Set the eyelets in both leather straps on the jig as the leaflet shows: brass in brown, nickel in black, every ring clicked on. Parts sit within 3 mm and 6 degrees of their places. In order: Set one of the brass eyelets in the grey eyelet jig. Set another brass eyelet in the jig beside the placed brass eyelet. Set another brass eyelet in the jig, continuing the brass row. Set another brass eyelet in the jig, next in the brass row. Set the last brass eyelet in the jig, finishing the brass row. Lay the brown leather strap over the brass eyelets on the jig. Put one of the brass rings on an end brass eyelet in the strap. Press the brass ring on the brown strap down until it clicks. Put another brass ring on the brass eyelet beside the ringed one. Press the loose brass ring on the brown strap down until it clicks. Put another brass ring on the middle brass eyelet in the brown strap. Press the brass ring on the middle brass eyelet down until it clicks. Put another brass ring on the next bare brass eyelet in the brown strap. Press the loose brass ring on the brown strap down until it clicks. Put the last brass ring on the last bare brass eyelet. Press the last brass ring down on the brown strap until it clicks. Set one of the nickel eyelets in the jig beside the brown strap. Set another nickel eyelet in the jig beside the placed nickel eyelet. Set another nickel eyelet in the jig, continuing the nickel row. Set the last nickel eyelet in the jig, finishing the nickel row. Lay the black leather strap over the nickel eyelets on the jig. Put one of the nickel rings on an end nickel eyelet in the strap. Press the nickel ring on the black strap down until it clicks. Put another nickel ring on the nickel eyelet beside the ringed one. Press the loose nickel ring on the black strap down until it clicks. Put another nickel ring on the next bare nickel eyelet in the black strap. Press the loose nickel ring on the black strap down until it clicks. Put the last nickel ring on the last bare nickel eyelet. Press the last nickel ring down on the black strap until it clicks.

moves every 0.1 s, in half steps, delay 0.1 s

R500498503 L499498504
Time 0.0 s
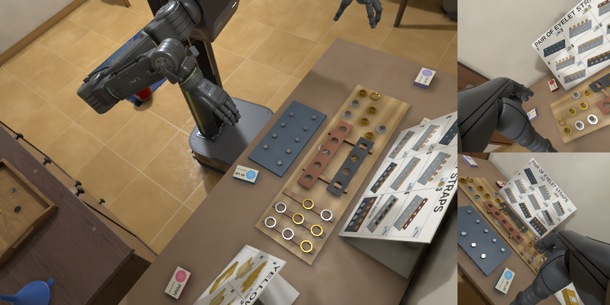C558 R463664377500600500589500454081t513490603i518589604m503590605r489590602l476588586e375653398 L558647429500600500412500547080t513510603i518411604m503410605r489410602l476412586e533597517

E491501
E468505
E435510
E402514
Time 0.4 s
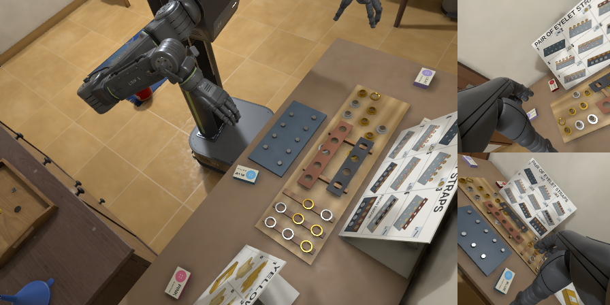C558 R463664377500600500589500454081t513490603i518589604m503590605r489590602l476588586e375652397 L558647429500600500412500547080t513510603i518411604m503410605r489410602l476412586e533597517

R498498503 E376518
E363520
E364520
E380518
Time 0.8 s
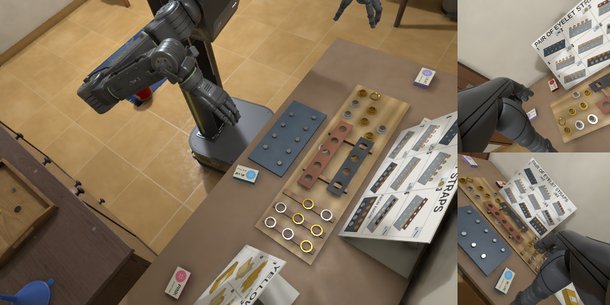C558 R463664377500600500589500454081t513490603i518589604m503590605r489590602l476588586e375653398 L558647429500600500412500547080t513510603i518411604m503410605r489410602l476412586e533597517

E408513
E444508
hold
hold
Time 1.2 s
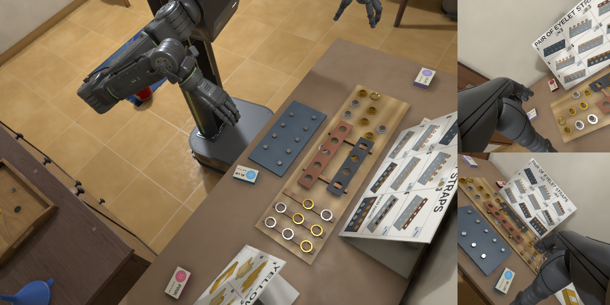C558 R463664377500600500589500454081t513490603i518589604m503590605r489590602l476588586e375653398 L558647429500600500412500547080t513510603i518411604m503410605r489410602l476412586e533597517

hold
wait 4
R498492502e500492500 L498492502e499494496
R498480502e500480500 L498480502e499482496
R498464502e500464500 L498464502e500466498
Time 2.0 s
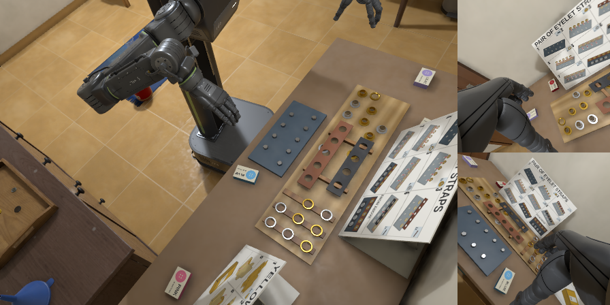C558 R463664377500600500589500454081t513490603i518589604m503590605r489590602l476588586e375652398 L558647429500600500412500547080t513510603i518411604m503410605r489410602l476412586e533597517

R499448504e502452498 L498450502e500454498
R499436504e505446495 L499436504e500446498
R501434504e505442495 L499434504e500444498
R500434502e503440497 L499434504e500444498
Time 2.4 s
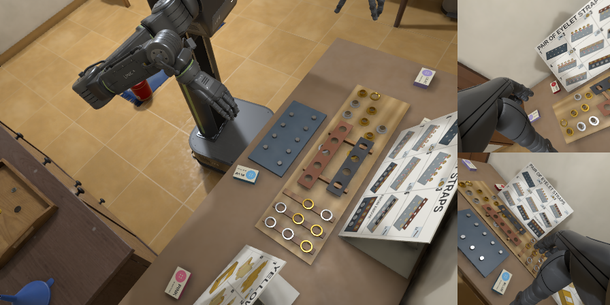C558 R463657377500600500589500454081t513490603i518589604m503590605r489590602l476588586e375646397 L557640429500600500412500547080t513510603i518411604m503410605r489410602l476412586e533590517

R498438502e502442498 L498440502e500446498
R498442502e500444500 L500442502e500446498
R498444502e500446500 L498444502e500446498
R498444502e500446500 L499446504e500446498
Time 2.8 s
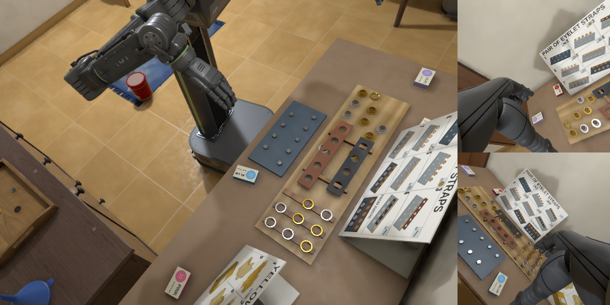C558 R463648377500600500589500454081t513490603i518589604m503590605r489590602l476588586e376636397 L558631429500600500412500547080t513510603i518411604m503410605r489410602l476412586e533581517

R499446504e500446500 L499446504e500448498
R499444504e500446500 L499446504e500448498
R499446504e500446500 L499446504e500448498
R498446502e502448500 L498446502e500448498
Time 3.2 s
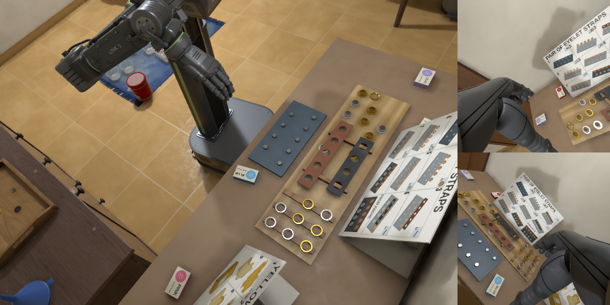C558 R463638377500600500589500454081t513490603i518589604m503590605r489590602l476588586e376627397 L558620429500600500412500547080t513510603i518411604m503410605r489410602l476412586e532572517

R498448502e500448500 L498448502e502448498
R498452502e498446502 L498454502e502448498
R501464504e497454503 L499466504e502458498
L499480504
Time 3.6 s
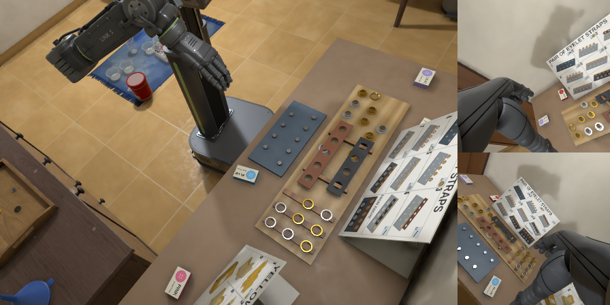C558 R463629377500600500589500454081t513490603i518589604m503590605r489590602l476588586e376618397 L557612429500600500412500547080t513510603i518411604m503410605r489410602l476412586e533563517

hold
R498496502
hold
hold
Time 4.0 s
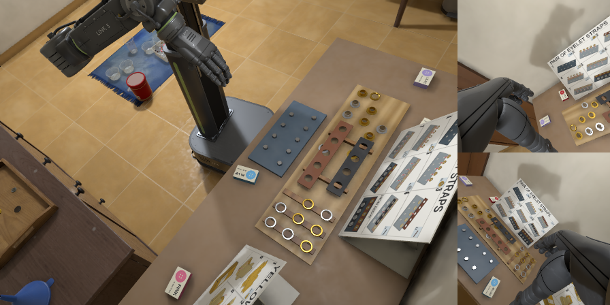C558 R463627377500600500589500454081t513490603i518589604m503590605r489590602l476588586e375615398 L558610429500600500412500547080t513510603i518411604m503410605r489410602l476412586e533560517

hold
hold
E507502
E525506
E553512
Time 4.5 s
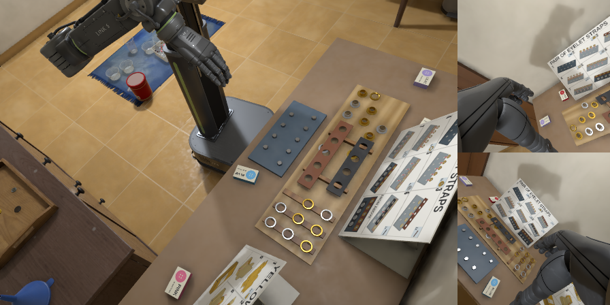C558 R463627377500600500589500454081t513490603i518589604m503590605r489590602l476588586e375615398 L557610429500600500412500547080t513510603i518411604m503410605r489410602l476412586e533560517

E584519
E613525
E637531
L500498504 E654535
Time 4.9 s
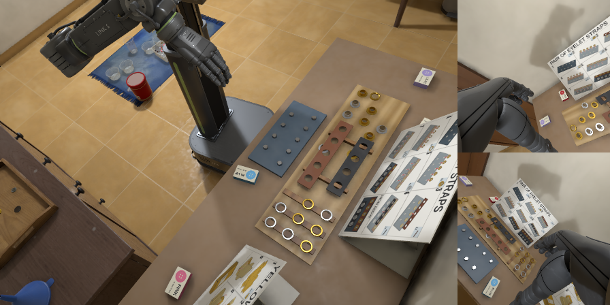C558 R463627377500600500589500454081t513490603i518589604m503590605r489590602l476588586e375615398 L558610429500600500412500547080t513510603i518411604m503410605r489410602l476412586e533560517

E664538
E666538
E660536
E646533
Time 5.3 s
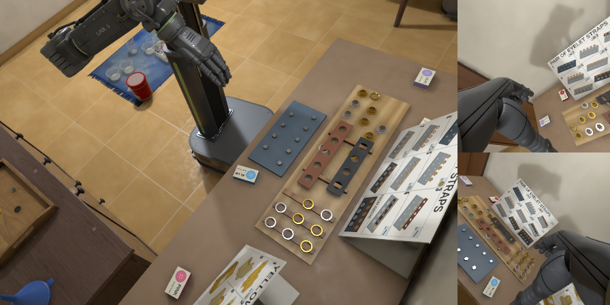C558 R463627377500600500589500454081t513490603i518589604m503590605r489590602l476588586e375615398 L558610429500600500412500547080t513510603i518411604m503410605r489410602l476412586e533560517

E625528
E598522
E566515
hold
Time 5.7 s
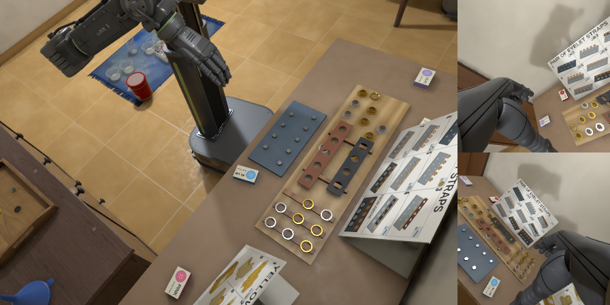C558 R463627377500600500589500454081t513490603i518589604m503590605r489590602l476588586e375615398 L558610429500600500412500547080t513510603i518411604m503410605r489410602l476412586e533560517

hold
hold
hold
hold
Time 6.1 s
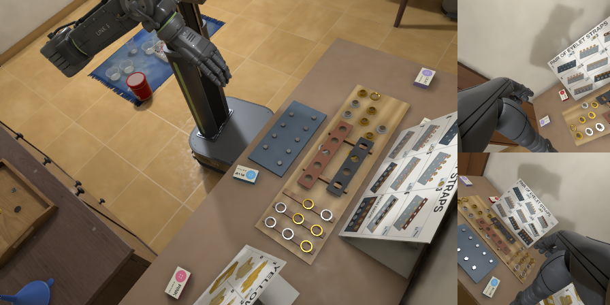C558 R463627377500600500589500454081t513490603i518589604m503590605r489590602l476588586e375615398 L558610429500600500412500547080t513510603i518411604m503410605r489410602l476412586e533560517

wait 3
Li499500500m500510501r500506501l500501500
Li497500500m500537490r500528499l501515506
Li496500500m501550470r501552479l504541500
Li496500500m502539461r502549457l506553479
Lm502519469r501529458l504539462
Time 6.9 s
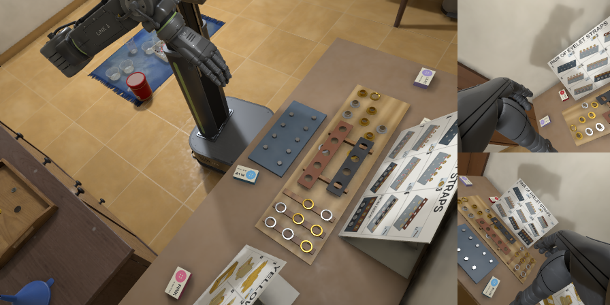C558 R463627377500600500589500454081t513490603i518589604m503590605r489590602l476588586e375615398 L558610429500600500412500547075t513510603i516411604m503434602r490427603l477420589e533560517

Lr500507474l502516464
Lm500502494r500500490l500502481
Lm500500496r500499497l500500494
L501508510t500495501i500505501r501499497l501500498
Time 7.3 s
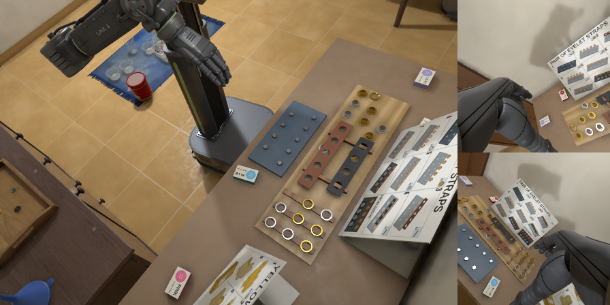C558 R463627377500600500589500454081t513490603i518589604m503590605r489590602l476588586e375615398 L558610429500600500412500547060t513511603i513412604m505464565r491467558l482468552e533560517

L505526526t500491500i500510496
L511548545500502500500t500489496i500512492r500500499
L519570566500504500500t500487489i500510489
L523588584500506500500t500488487i500509488e537516565
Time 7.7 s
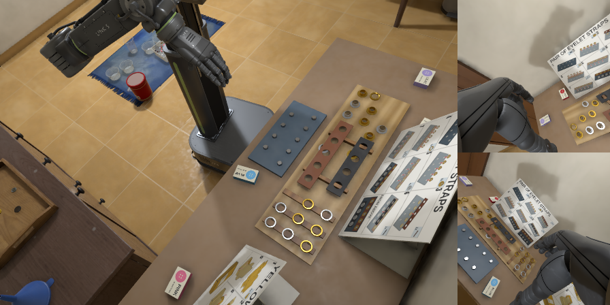C558 R463627377500600500589500454081t513490603i518589604m503590605r489590602l476588586e375615398 L558613432500600500412500547046t513502604i513424603m505463563r492466556l482468550e534560519

L526604596t500490490i500503494e537520573
L526612602500506500500t500496495i500503496e538528575
L527618604t500498499i500499500
L527618604500506502500t500493499i501509498m500500499r500500499l500500499e549564584
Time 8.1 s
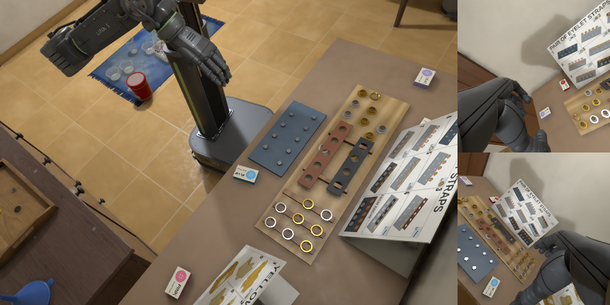C558 R463627377500600500589500454081t513490603i518589604m503590605r489590602l476588586e375615398 L563629446501600500413500549029t513489591i513431592m505463563r491466556l482468550e541563531

L527618604500506502500t500499500i500502500m500501500r501500500e551584589
L529618606500506500500t501492499i501508498m500500499r500500499e548598596
L529620606500506500500t500502500i500497500m500500501r500500501e538610599
L529620606500506500500e526610600
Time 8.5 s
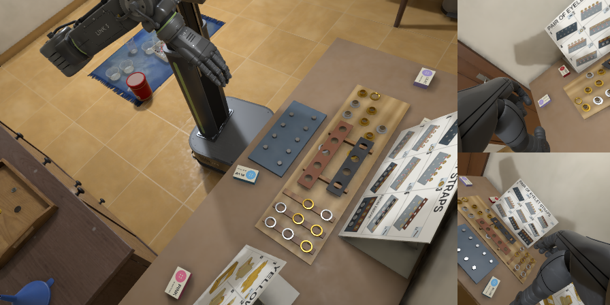C558 R463627377500600500589500454081t513490603i518589604m503590605r489590602l476588586e375615398 L568649463500600500415500552023t513486591i513436591m505464562r492466555l482468550e549575546

L527620606500506500500e514616599
L527618606500506500500e500602599
L529618608t500501500e489600594
L529618606500506500500m500500499r500500499e482586582
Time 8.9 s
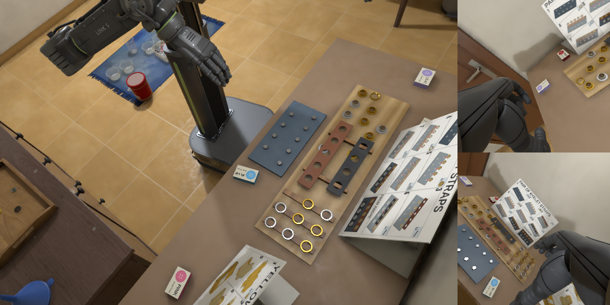C558 R463627377500600500589500454081t513490603i518589604m503590605r489590602l476588586e375615398 L573669480500600500417500555026t513487591i513433591m505463563r492466556l482468550e552593562

Re504498498 L529618606e476580577
L529620604500506500500e472578565
L527620604500506498500e472566557
L526614598500506498500l500500501e474560543
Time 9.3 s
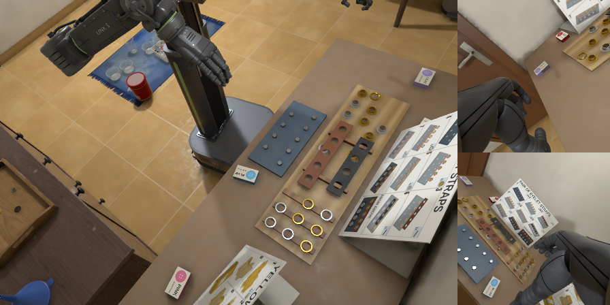C558 R463627377500600500589500454081t513490603i518589604m503590605r489590602l476588586e375615398 L578689496499600500419500558026t513488591i513433591m505463562r492466555l482468550e549607575

L521604586e481546528
L517588569500504500500e486538518
L511572547
L507552529
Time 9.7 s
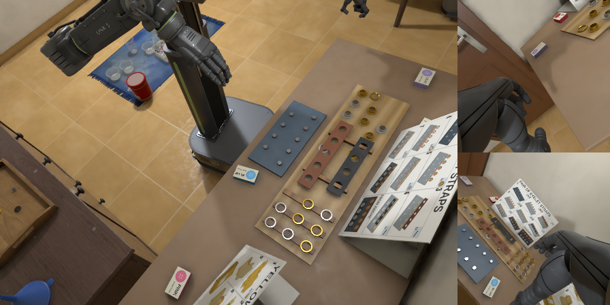C558 R463627377500600500589500454081t513490603i518589604m503590605r489590602l476588586e375615398 L582705510500600500420500560026t513488591i513433591m505463562r492466555l482468550e545616581

hold
L501512506
hold
hold
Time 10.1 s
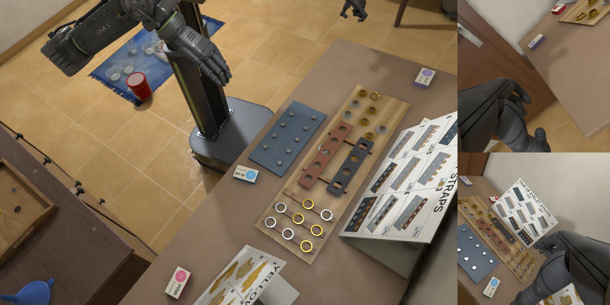C558 R463627377500600500589500454081t513490603i518589604m503590605r489590602l476588586e375615398 L584713514500600500421500561026t513488591i513433591m505463562r492466555l482468550e545620581

hold
hold
hold
L498496502
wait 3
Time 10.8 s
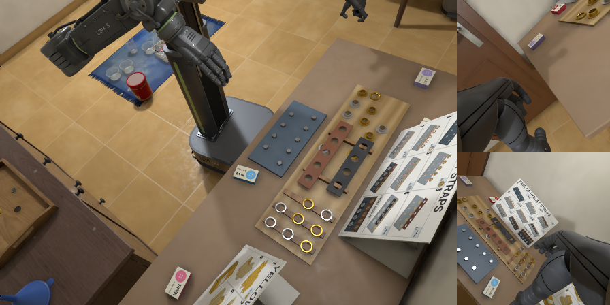C558 R463627377500600500589500454081t513490603i518589604m503590605r489590602l476588586e375615398 L584713515500600500421500561026t513488591i513433591m505463562r492466555l482468550e545620581

hold
B502496498
B507488494
B513479490
B518470486
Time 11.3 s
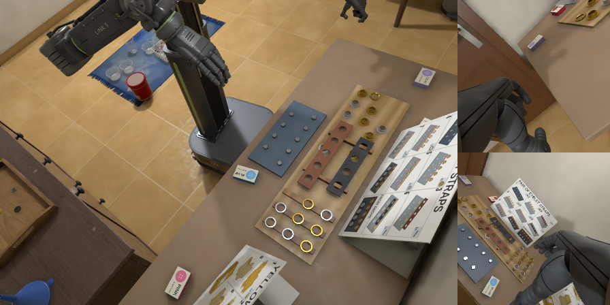C558 R462626376500600500588500453081t513490603i518589604m503590605r489590602l476588586e374615396 L584713512500600499421500562026t513488591i513433591m505463562r492466555l482468550e545619578

B522462482
B526455479
B529450477
B531445475
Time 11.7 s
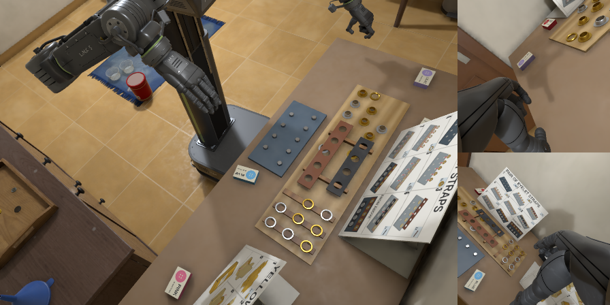C558 R456627356500600500586500448081t513490603i518589604m503590605r489590602l476588586e369615381 L584713486500600500424500566026t513488591i513433591m505463562r492466555l482468550e549620555

B532442473
L496498499 B533441472
B534441472
B533443473
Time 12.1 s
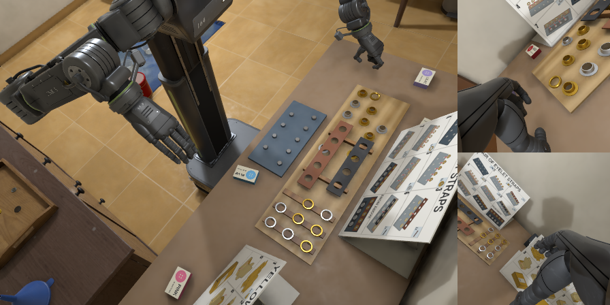C558 R445627327500600500581500442081t513490603i518589604m503590605r489590602l476588586e360615359 L583713446500600500430500571026t513488591i513433591m505463562r492466555l482468550e553620518

B531446474
B528450476
B525456479
B522463483
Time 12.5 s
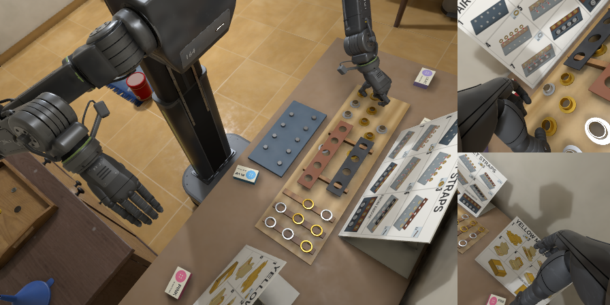C558 R431627299500600500577500436081t513490603i518589604m503590605r489590602l476588586e349615338 L578713407500600500436500577026t513488591i513433591m505463562r492466555l482468550e554620482

B517471486
B512479490
B507489494
hold
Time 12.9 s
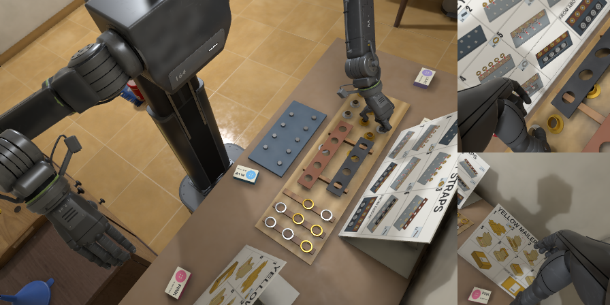C558 R422627284500600500574500432081t513490603i518589604m503590605r489590602l476588586e342615327 L574713386500600500439500579026t513488591i513433591m505463562r492466555l482468550e553620462

hold
hold
hold
hold
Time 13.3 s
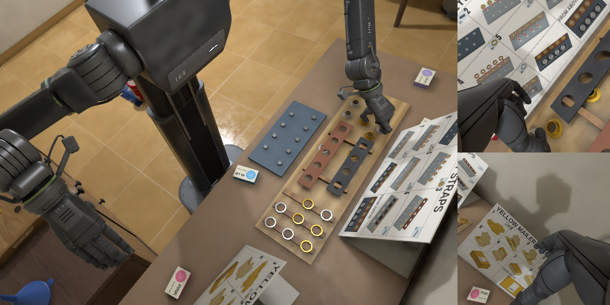C558 R422626285500600500573500432081t513490603i518589604m503590605r489590602l476588586e342615326 L574713386500600500439500579026t513488591i513433591m505463562r492466555l482468550e553620460

hold
hold
hold
hold
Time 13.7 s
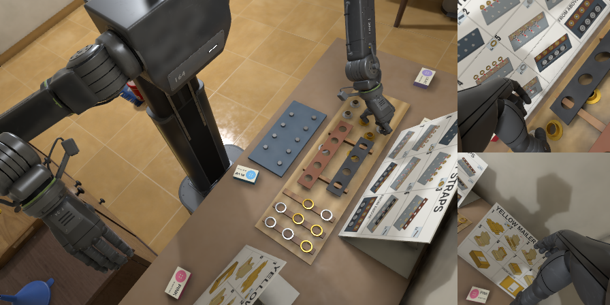C558 R422627284500600500573500432081t513490603i518589604m503590605r489590602l476588586e342615326 L574713385500600500439500580026t513488591i513433591m505463562r492466555l482468550e554620460

hold
hold
hold
L500500506
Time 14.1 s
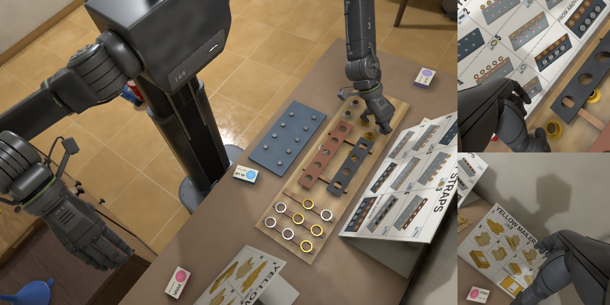C558 R422627284500600500573500432081t513490603i518589604m503590605r489590602l476588586e342615326 L574713385500600500439500580026t513488591i513433591m505463562r492466555l482468550e554620460

L501506513
L501528513
L501552508
L500570504
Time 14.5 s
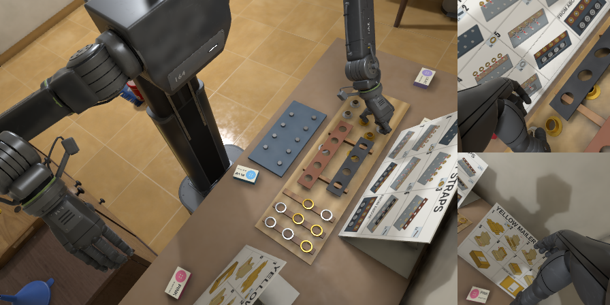C558 R422627284500600500573500432081t513490603i518589604m503590605r489590602l476588586e342615326 L574716386500600500439500580026t513488591i513433591m505463562r492466555l482468550e553620460

L499572503
L499558503
L498542501
L499526503
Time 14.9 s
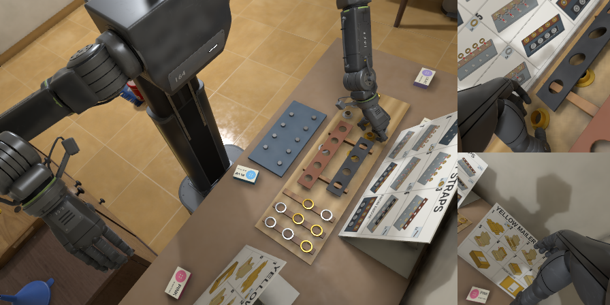C558 R422627284500600500573500432081t513490603i518589604m503590605r489590602l476588586e342615326 L574726386499600500439500580026t513488591i513433591m505463562r492466555l482468550e552628457

L499516503
L499508503
L498506501
hold
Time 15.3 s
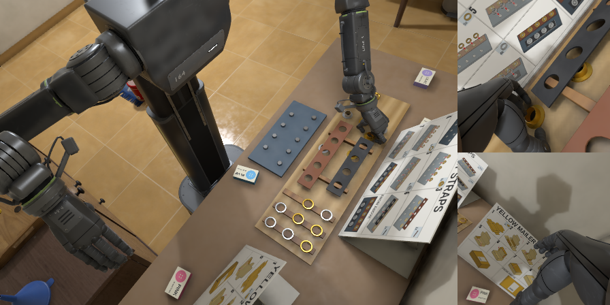C558 R422627284500600500573500432081t513490603i518589604m503590605r489590602l476588586e342615326 L574729387500600500439500580026t513488590i513433591m505463562r492466555l482468550e551631456

Li500500501
Lt500501500
Li500501501
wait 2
L497498503
L495492504t501498500i500503501
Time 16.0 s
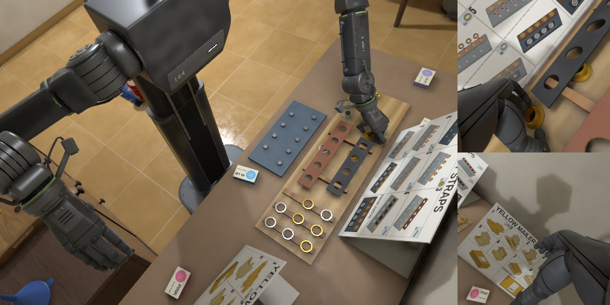C558 R422627284500600500573500432081t513490603i518589604m503590605r489590602l476588586e342615326 L574729386500600500439500579026t512488590i513434591m505463562r492466555l482468550e551631456

L495496504t501496500i500505500
L497502503i501505500
L499504503t501496500i501505500
Li501505500
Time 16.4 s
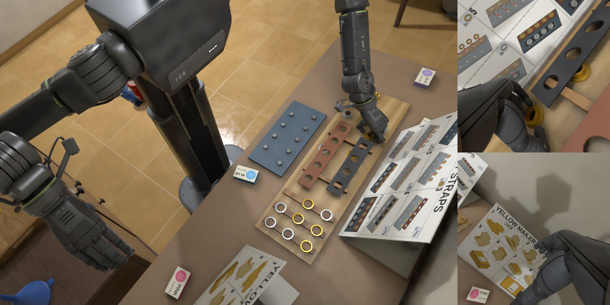C558 R422627284500600500573500432081t513490603i518589604m503590605r489590602l476588586e342615326 L574729387500600500439500580022t513485590i514438591m505463562r492466555l482468550e551631457

hold
Lt500498500i500505500
L499500503t500501500i500501500
Lt500498499i500502499l500500499
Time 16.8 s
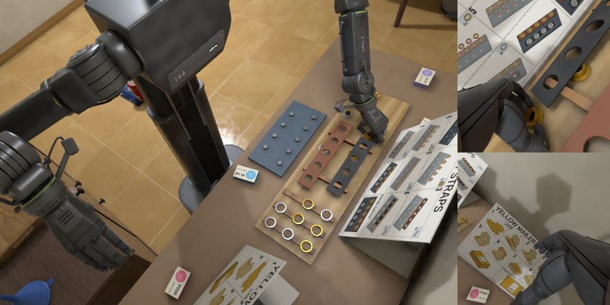C558 R422627284500600500573500432081t513490603i518589604m503590605r489590602l476588586e342615326 L574729387500600500439500580018t514483590i514441591m505463562r492466555l482468550e551631457

Lt500495499i501505499m500500497r500500498l501500498
L499498503t500496499i501503499
L499490503t500495499i501506499r500500497l501500498
L499482503t500494498i501507498m500500497l500500498
L500468500i501508497r500500498e508472503
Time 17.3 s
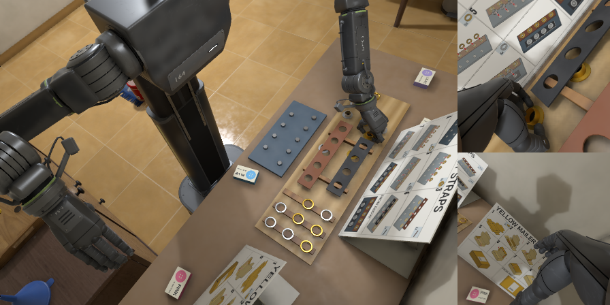C558 R422627284500600500573500432081t513490603i518589604m503590605r489590602l476588586e342615326 L574729387500600500439500580017t514482591i514441592m505463559r492466553l483468548e551631457

L498454501t500493498i501509497m500500497r500500498l500500498
L486432497500506500500
L470420494500512500500m500500498r500500498l501499498
L432424483500520500500
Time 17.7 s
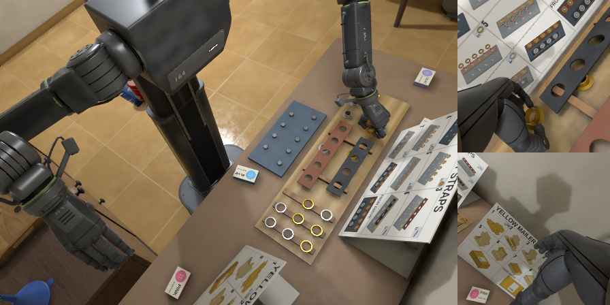C558 R422627284500600500573500432081t513490603i518589604m503590605r489590602l476588586e342615326 L573722387500600500440500580017t514482591i514441592m505463556r492466551l482467546e552626459

L394442474500524500500m500500498r500500498l500499498
L367464465500526500500e502496495
L353480462501528502500e504510477
L348492459501528502500m500499498r500499499l500499499e505522462
